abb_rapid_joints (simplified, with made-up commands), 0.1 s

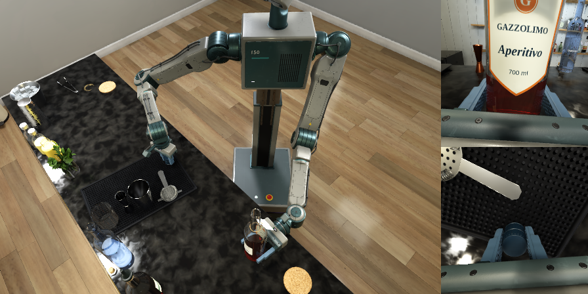R joints -6 64 116 64 -96 -127, 413 -481 43, 0 1 -100, -49 -87 -1, 33. L joints 40 -15 49 78 -41 88, 831 -95 99, 63 -77 0, -77 -63 -4, 76. Torso joints 889. Camera 1189 -121 1168, -60 -9 -79, -6 100 -6
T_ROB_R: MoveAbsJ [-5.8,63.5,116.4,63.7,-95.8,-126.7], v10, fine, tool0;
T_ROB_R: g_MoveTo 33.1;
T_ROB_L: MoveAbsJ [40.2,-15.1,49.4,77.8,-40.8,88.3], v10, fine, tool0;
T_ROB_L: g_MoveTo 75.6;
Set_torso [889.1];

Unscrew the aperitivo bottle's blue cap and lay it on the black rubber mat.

T_ROB_R: MoveAbsJ [-6.7,61.7,115.5,61.5,-95.3,-127.9], v100, fine, tool0;
T_ROB_R: g_MoveTo 0.0;
T_ROB_L: MoveAbsJ [39.9,-15.3,50.1,77.2,-40.9,91.1], v40, fine, tool0;
T_ROB_L: g_MoveTo 65.5;
